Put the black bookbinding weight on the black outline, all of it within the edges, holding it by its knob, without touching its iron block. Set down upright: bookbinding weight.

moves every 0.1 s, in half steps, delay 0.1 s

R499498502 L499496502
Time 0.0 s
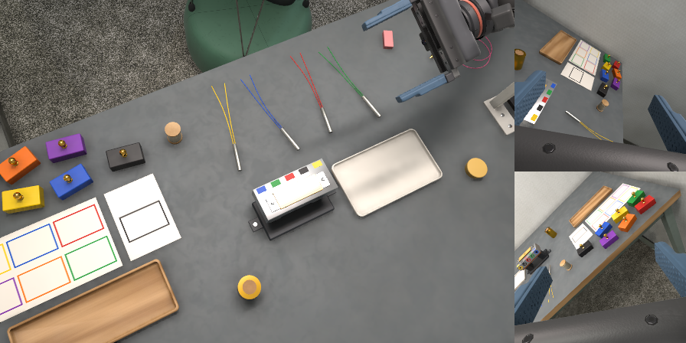C571 R389649408519537409407537495110e334649575 L558641335413521456452468581110e668672461

L490498503499500498500
L473502502499500496500
L450508500500502492500
L427512499500502487500
L409516496501502483500
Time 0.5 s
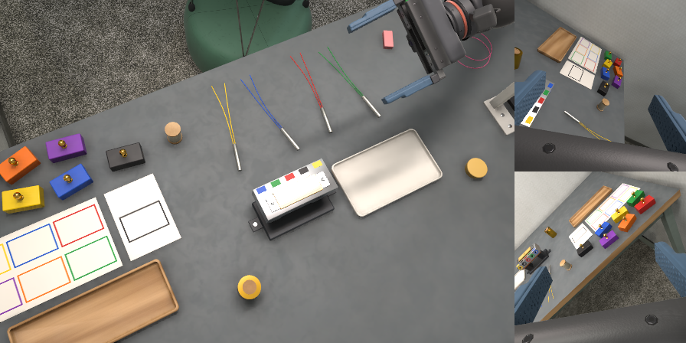C571 R389649408519537409407537495110e334649575 L551643335413525457451470582110e669669457

L397524497500502479500
L403526497500502479500
L412524499501502481500e485442408
L423524500499502484494e463488423
L425526499499502482500e426560439
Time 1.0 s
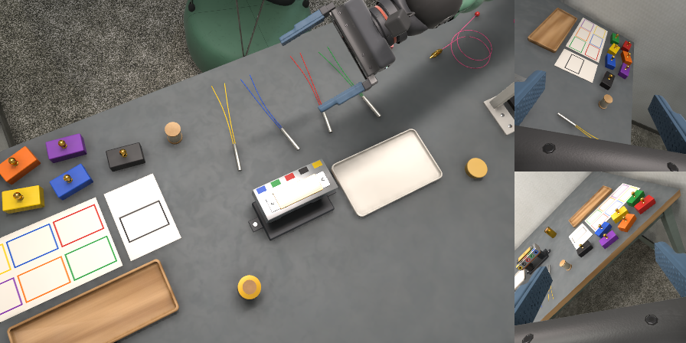C571 R389649408519537409407537495110e334649574 L526649333418539459448478583110e669652435

L418530497500502479500e401590440
R501496504 L409530496502502479496e399572432
L405536495501502477500
L400542494500502477494
L400544494500502477500
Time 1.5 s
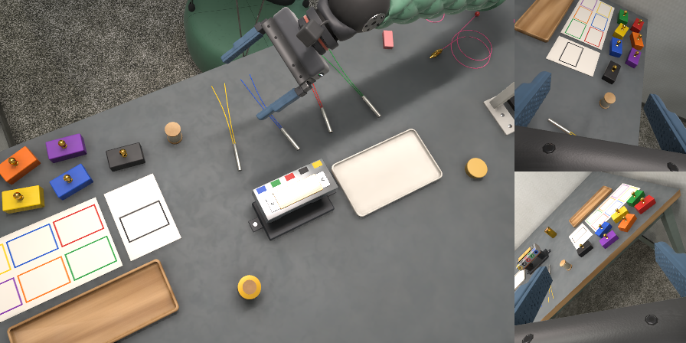C571 R389649408519537409407537495110e334649575 L503659331426555460446488584094e648667419

L405548495500502477495
L407550494500504477500
L408554492501502481495
L407558490502502485500
L409562489501502489495
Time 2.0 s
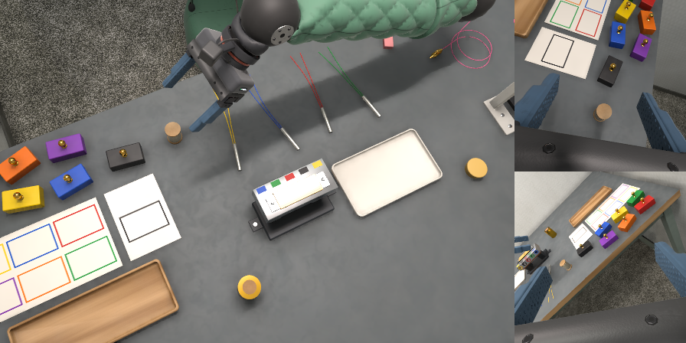C571 R388649408519537409407537495110e334649575 L478673329437568462447498585084e621676405

L413566488
L419570486499500498495
L426576484
L439576485499498502496
L459566487499498502500
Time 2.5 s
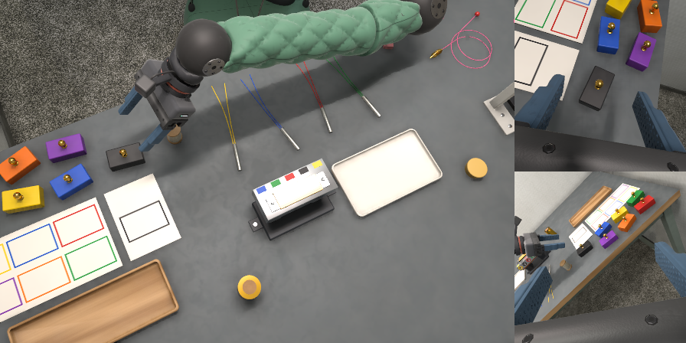C571 R388649408519537409407537495110e334649575 L456692325440570463448500585070e599685401

L476550490
L489530493
L497514497
L500504500
hold
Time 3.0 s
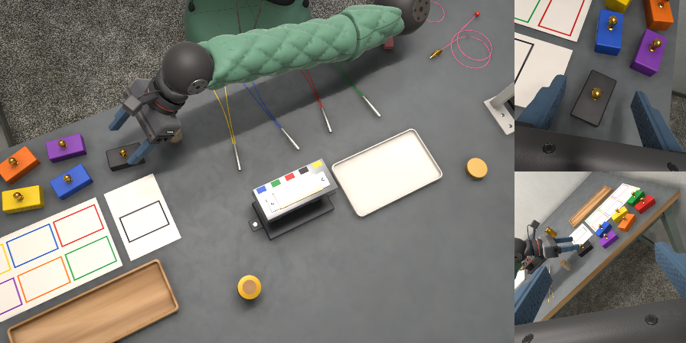C571 R388649408519537409407537495110e334649575 L450702322439570462447500585070e592689403

hold
hold
hold
L504496501
L506494500
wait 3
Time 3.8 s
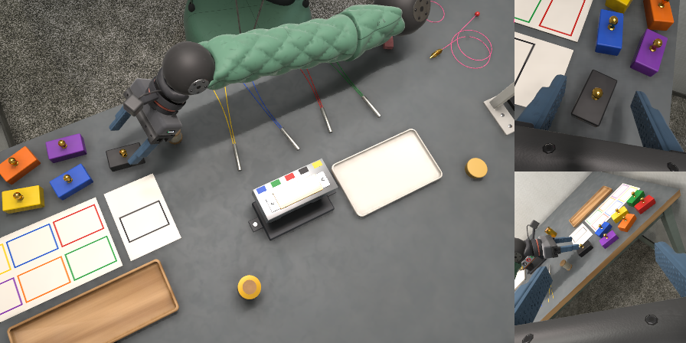C571 R388649408519537409407537495110e334649575 L450702322439570462447500585070e592689403

L498514499500500500487
L493528496500500500474
L490532495
L492528494500500500488
L495518497
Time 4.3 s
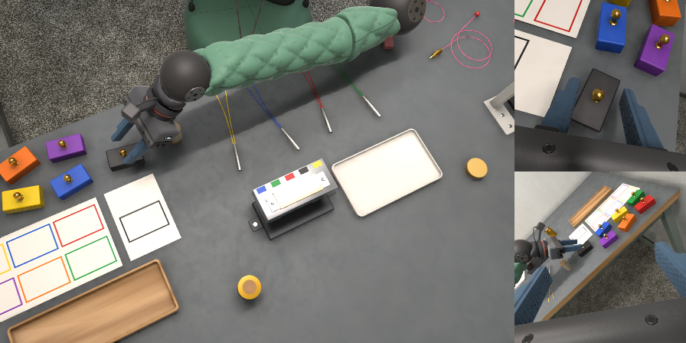C571 R388649408519537409407537495110e334649575 L448708321439570462447500585034e590690404

L499510498
hold
L502498501
L502496501500500500468
hold
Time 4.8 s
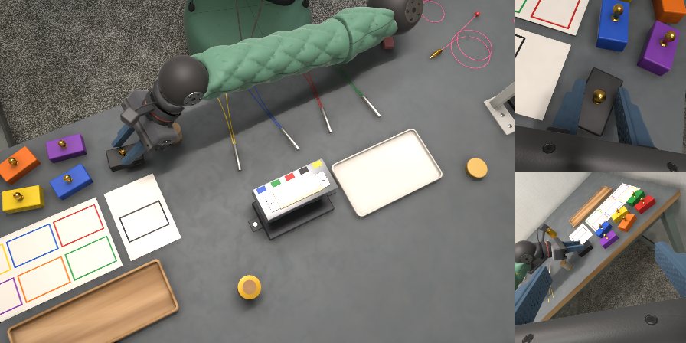C571 R388649408519536409407537495110e334649575 L448710321439570462447500585021e589691404

hold
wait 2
L502488501
L502478501
L502462499
L502454501
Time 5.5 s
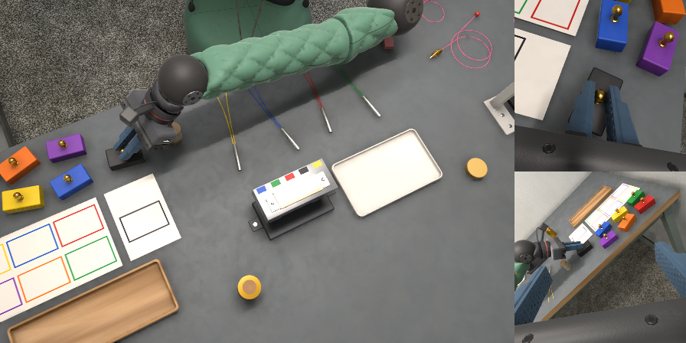C571 R388649408519537409407537495110e334649575 L448709321440570462447500585013e589691404

L502450501
L502460501
L502474501
hold
hold
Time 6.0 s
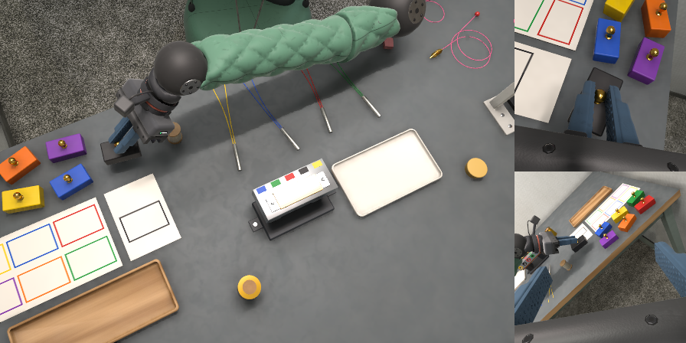C571 R388649408519536409407537495110e334649575 L448700321440570462447500585013e589688401

hold
L509496483501498502500
L516494464501496502500
L526494440498494501500
L532494424498490501500
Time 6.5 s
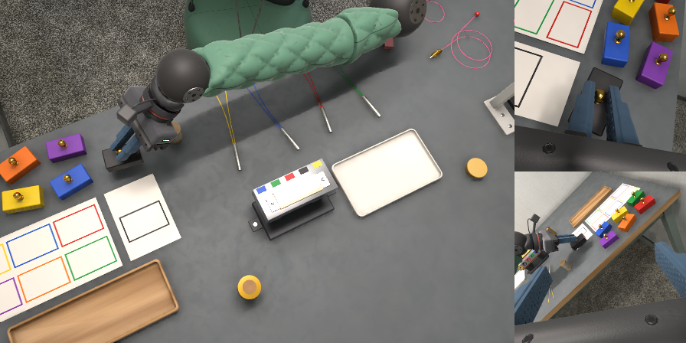C571 R388649408519537409407537495110e334649575 L449700316440570462446499584013e589688401

L538494410500488500500
L539496405500486500500
L536504410498488501500
L528514431499490502500
L520526456
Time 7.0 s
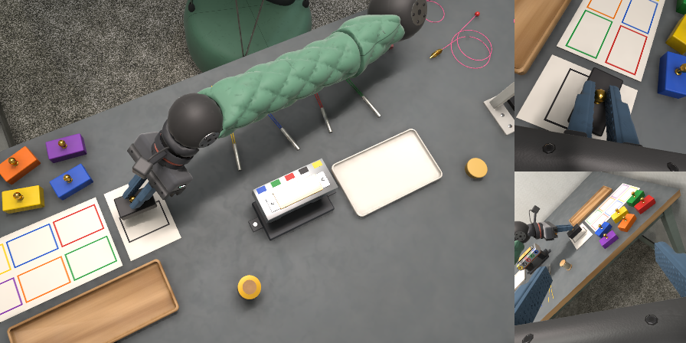C571 R388649408519537409407537495110e334649575 L458702292444570455438500578013e587683395

L512530478500496500500
L507526494
L504518499
L503508503
L503504503
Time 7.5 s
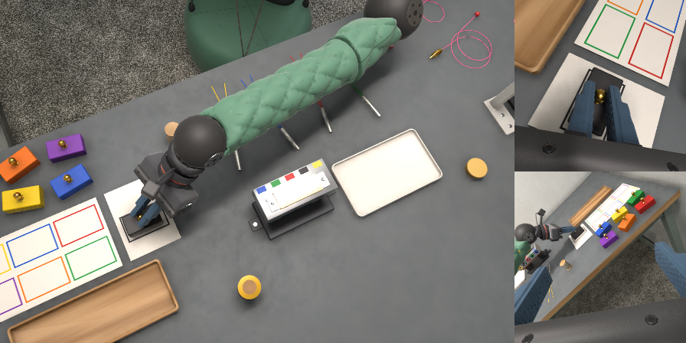C571 R388649408519537409407537495110e334649575 L460709288446570454435500576013e585683396

hold
hold
L502500501500500500513
L502498501500500500525
hold
hold
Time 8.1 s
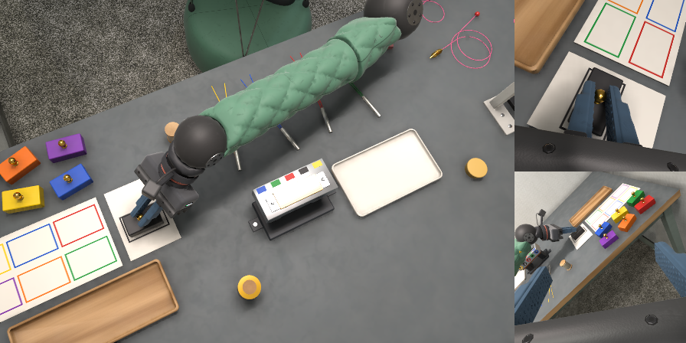C571 R388649408519537409407537495110e334649575 L460709288445570454435500576023e585684396

hold
L502496501
L506486505
L511476507500500500518
L519462513
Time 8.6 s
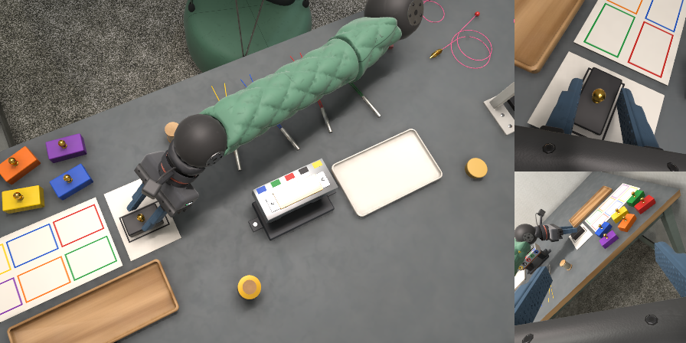C571 R388649408519537409407537495110e334649575 L460708288446570454435500576048e585684396

L525450520500500500518
L533440526e526494503
L536438531501500502517
L538444530
L533450528500500500518
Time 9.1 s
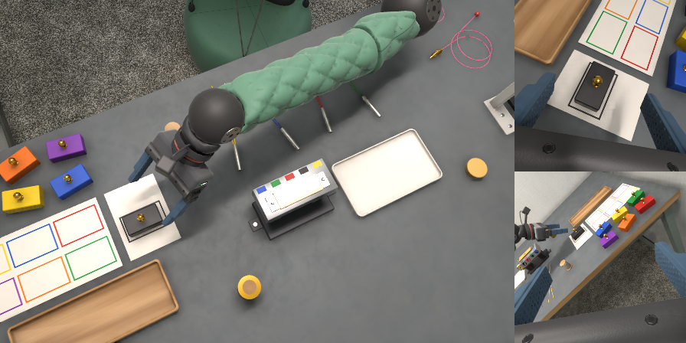C571 R388649408519536409407537495110e334648575 L467695294445570454435500576092e594682397

L527464521
L517476516
L513486509
hold
hold
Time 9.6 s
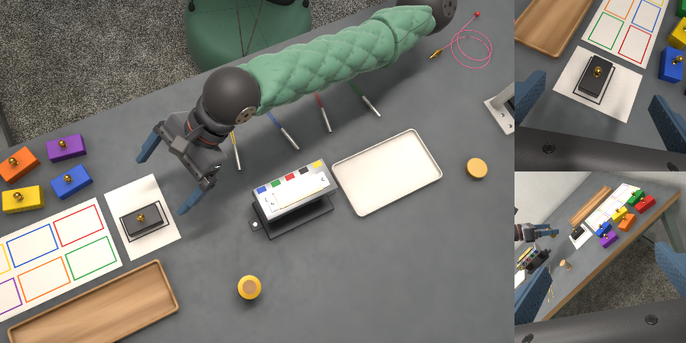C571 R388649408519537409407537495110e334649575 L472688298446570454435500576110e601680397

hold
hold
hold
hold
hold
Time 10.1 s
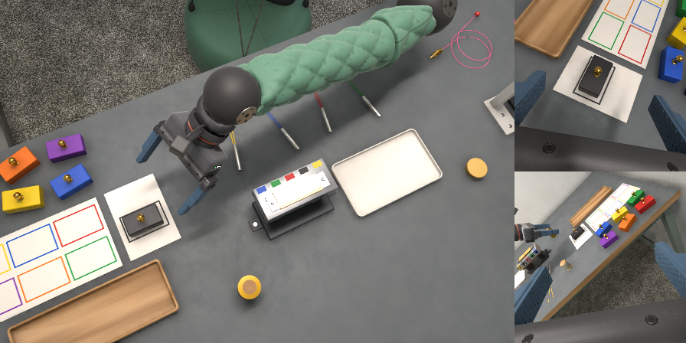C571 R388649408519537409407537495110e334649575 L472688298446570454435500576110e601680397

hold
hold
hold
hold
hold
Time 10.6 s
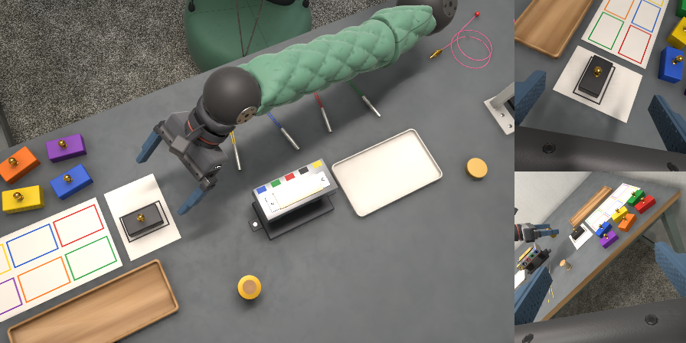C571 R388649408519537409407537495110e334649575 L472688298446570454435500576110e601680397

done
